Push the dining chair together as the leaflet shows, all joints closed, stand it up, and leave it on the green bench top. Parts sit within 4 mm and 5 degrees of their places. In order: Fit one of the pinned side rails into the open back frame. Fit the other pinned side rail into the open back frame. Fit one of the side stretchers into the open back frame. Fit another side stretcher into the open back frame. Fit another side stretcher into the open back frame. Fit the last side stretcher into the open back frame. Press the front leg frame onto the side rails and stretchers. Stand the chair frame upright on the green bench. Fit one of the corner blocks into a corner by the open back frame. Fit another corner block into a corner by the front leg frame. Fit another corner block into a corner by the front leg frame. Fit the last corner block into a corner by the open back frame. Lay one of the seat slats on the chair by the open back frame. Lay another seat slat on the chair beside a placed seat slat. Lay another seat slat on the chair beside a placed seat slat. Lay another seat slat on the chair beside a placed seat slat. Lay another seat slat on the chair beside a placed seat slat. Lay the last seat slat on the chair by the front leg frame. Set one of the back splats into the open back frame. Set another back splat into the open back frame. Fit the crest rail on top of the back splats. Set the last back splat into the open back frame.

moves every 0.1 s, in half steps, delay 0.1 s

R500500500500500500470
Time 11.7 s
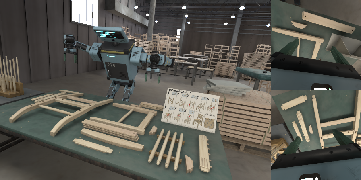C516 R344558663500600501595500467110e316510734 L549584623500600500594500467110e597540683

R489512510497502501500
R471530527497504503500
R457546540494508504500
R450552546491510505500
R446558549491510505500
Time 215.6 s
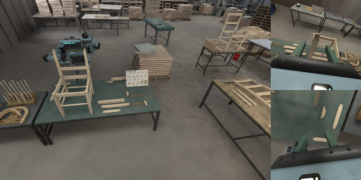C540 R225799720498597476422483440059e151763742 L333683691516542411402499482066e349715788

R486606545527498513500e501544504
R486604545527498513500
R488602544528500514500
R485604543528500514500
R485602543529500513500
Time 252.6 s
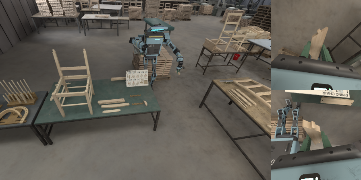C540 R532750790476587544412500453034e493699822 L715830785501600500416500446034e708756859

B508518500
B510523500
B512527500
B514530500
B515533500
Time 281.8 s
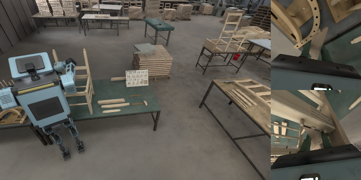C540 R257781639530586540418502558034e311702612 L124830570499600500560500580034e157756503

R500500500
hold
hold
hold
R500494500e499490498
R500486500e500486497
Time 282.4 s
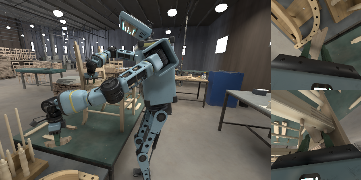C514 R393560542476586544414502450043e440480579 L400609392500600499453500588034e474535394

R500478500e503484502
R500468500
R500472500
hold
hold
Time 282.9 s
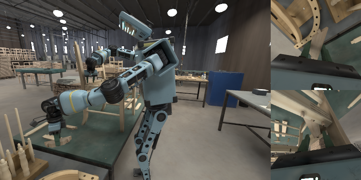C514 R392554542476586544414502450043e441477580 L400609392500600499453500588034e474535394

hold
R500480500 L520480484500498500500
R500460500 L544460467500494500500
R503450499 L558448454500492500500
R503458499 L563446453501492498500
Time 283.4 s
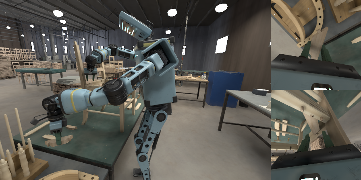C514 R393547542476586544414502450043e442474581 L407602386499600499450501586034e483534383

R500474500 L565440449501490498500
R499492502 L566440447501490498500
L570436445500490500500
L572434444500490500500
L573434442500492500500
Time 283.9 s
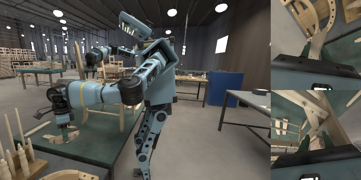C514 R393544542476586544414502450043e442472581 L425585372499600499442501582034e502525367

L573434442501492498500
L572434444503490499500
L572434444503490499500
L573432442500490500500
L574434445500492500500
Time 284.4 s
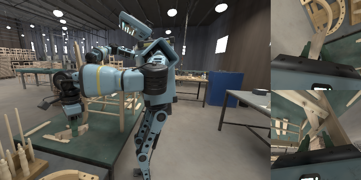C514 R393544542476586544414502450043e442472581 L445567357499600499435500576034e522510357

L574434445501492498500
L572434444501490498500
L572434444500490500500
L572436444500492500500
L574436445500492500500
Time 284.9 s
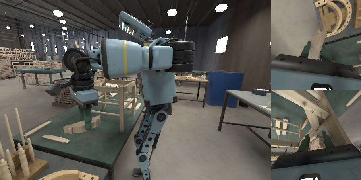C514 R393544542476586544414502450043e442472581 L465550342500600500429500571034e540491356

L570436448501490498500e555452512
L567438450501490498500e550462514
L563442453500492500500e542466514
L558450457500492500500
L551454462500494500500
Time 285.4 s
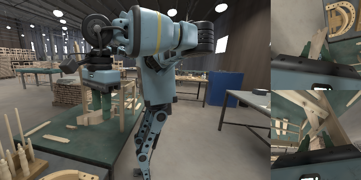C514 R393544542476586545414502450043e442472581 L482534329499600500424500565034e553480359

L531472476
L510492494
hold
hold
L498500499500498500500
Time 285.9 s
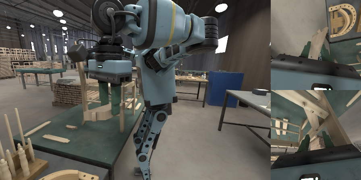C514 R392544542476586545414502450043e442472581 L486530326500600500423500564034e555478360

L500500500 B497497502
B492493505
B487488509
B482483512
B477479516
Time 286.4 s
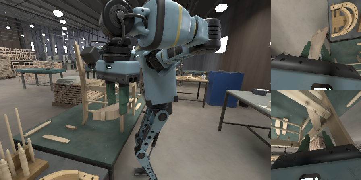C514 R396544543475586544415502448043e445472584 L495531330500600500421500561034e563478366

B473475518
B469471521
B466467523
B464465525
B462463527
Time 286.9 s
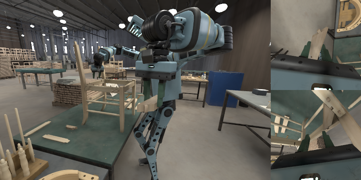C514 R408544551472586542419502441043e453472595 L523531346500600500416500555034e589478387

B461463528
B460462528
B460461528
B461462527
B462463526
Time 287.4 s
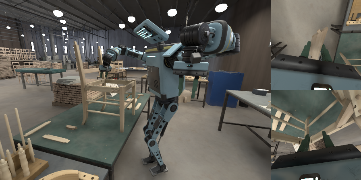C514 R422544561467586539426502433043e462472610 L558531369500600500411500546034e619478417

B464466524
B467469523
B470472521
B474476518
B478480515
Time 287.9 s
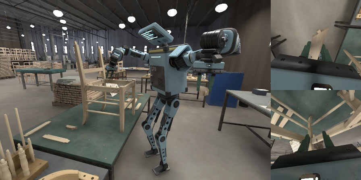C514 R433544571464586536432502427043e468472623 L584530391500600500408500538034e640478443

B483484511
B488489508
B494494504
hold
B500497497
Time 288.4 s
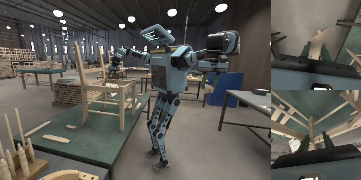C514 R436544574463586535434502425043e470472627 L592530398500600500407500536034e647478452

B500494494
B500490490
B500486486
B500483482
B500480479
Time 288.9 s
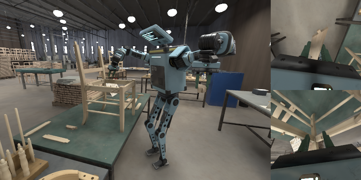C514 R433544585465586536430502428043e470472637 L582531403500600500408500540034e639478454

B500477477
B500474474
B500471471
B500469468
B500467466
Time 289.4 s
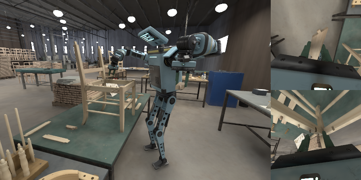C514 R429544613469586540423502436043e471472661 L558531416500600500413500549034e620478462

B500465464
B499464463
B499462462
B500461461
B500461460
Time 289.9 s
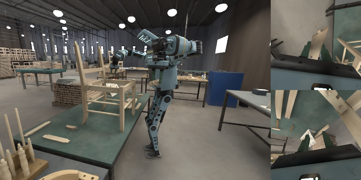C514 R428544652474586544415502447043e476472693 L529531439500600500421500561034e596478476

B499461459
B499461459
B500461460
B500462462
B500462462
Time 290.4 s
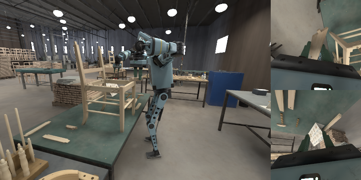C514 R433544693481586547408502460043e487472727 L500530468500600500431500572034e573478494

B499464463
B499466465
B500468467
B500470469
B500472471
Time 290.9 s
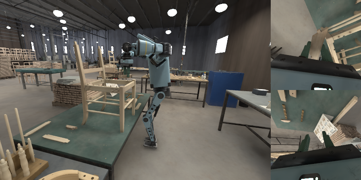C514 R442544728488586549404502472043e500472754 L480530495500600500440500580034e555478512

B500475474
B500478478
B500482481
B500485484
B500488488
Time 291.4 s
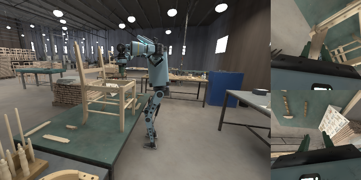C514 R450544749492586550402502480043e510472770 L469530514500600500447500585034e546478524

B500491491
B500495495
hold
hold
hold
